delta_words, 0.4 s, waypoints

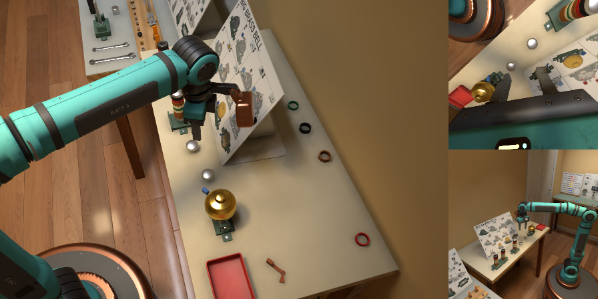R -66 802 648, -1 100 1, 13 -1 99, 53. Camera 959, 0 81 58, 100 0 0

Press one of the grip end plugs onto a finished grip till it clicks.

R right 21 down 95 near 57 cw 5 tipright 1
